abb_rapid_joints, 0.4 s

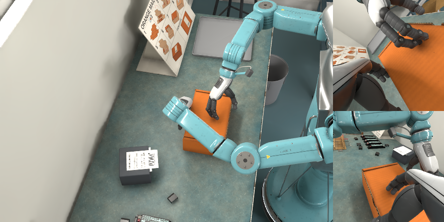R joints 94 22 -82 100 81 -57 48, 475 66 907, -37 27 -89, 76 64 -12, 67, tips 15 6 125, 21 88 126, 4 89 125. L joints 80 18 -47 58 84 -85 -66, 630 102 874, 10 -3 -99, 7 100 -2, 79, tips 15 0 125, 22 -95 125, 4 -94 125. Torso joints 206. Base. Camera 429 959 2114, 18 -57 -80, -97 -24 -5
T_ROB_R: MoveAbsJ [93.9,22.3,-82.4,100.4,80.8,-57.2,48.1], vmax, fine, tool0;
T_ROB_R: g_MoveTo 67.0;
T_ROB_R: Set_thumb [15.4,6.2,124.8];
T_ROB_R: Set_index [21.3,87.7,125.6];
T_ROB_R: Set_middle [4.3,88.7,124.9];
T_ROB_L: MoveAbsJ [80.2,17.6,-46.8,58.1,84.1,-84.8,-66.0], vmax, fine, tool0;
T_ROB_L: g_MoveTo 79.4;
T_ROB_L: Set_thumb [14.7,0.2,124.7];
T_ROB_L: Set_index [21.7,-94.5,125.1];
T_ROB_L: Set_middle [4.5,-93.8,125.4];
Set_torso [206.2];
Set_base [0.0,0.0,0.0];

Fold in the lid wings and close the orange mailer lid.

T_ROB_R: MoveAbsJ [93.9,21.5,-82.4,98.7,82.7,-58.5,47.2], vmax, fine, tool0;
T_ROB_R: g_MoveTo 66.2;
T_ROB_R: Set_thumb [15.4,6.0,124.8];
T_ROB_R: Set_index [21.3,87.9,125.6];
T_ROB_R: Set_middle [2.8,86.4,126.1];
T_ROB_L: MoveAbsJ [80.3,17.5,-46.8,57.6,84.1,-84.8,-66.3], vmax, fine, tool0;
T_ROB_L: g_MoveTo 79.0;
T_ROB_L: Set_thumb [14.8,0.1,124.8];
T_ROB_L: Set_index [20.7,-93.5,126.1];
T_ROB_L: Set_middle [4.5,-94.0,125.5];
Set_base [-0.1,0.0,0.0];
